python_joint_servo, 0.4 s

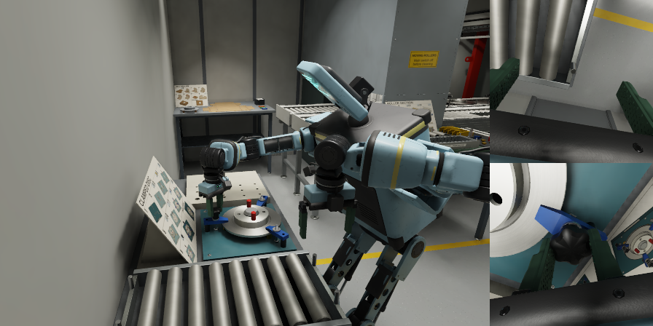R joints 104 23 -70 74 76 -103 111, 594 -151 76, 0 -1 -100, 89 46 0, 37. L joints 151 55 -111 113 -68 91 -50, 438 279 199, 0 1 -100, -97 23 0, 110. Torso joints 427. Base. Camera 886 807 622, -37 -86 -34, -92 40 -1
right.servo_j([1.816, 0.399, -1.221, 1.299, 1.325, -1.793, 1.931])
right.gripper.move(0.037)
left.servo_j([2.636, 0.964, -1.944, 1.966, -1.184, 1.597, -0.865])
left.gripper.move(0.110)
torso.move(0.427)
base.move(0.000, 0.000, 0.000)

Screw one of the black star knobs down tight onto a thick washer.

right.servo_j([1.815, 0.399, -1.218, 1.299, 1.325, -1.790, 1.952])
right.gripper.move(0.056)
left.servo_j([2.636, 0.964, -1.943, 1.966, -1.184, 1.597, -0.864])
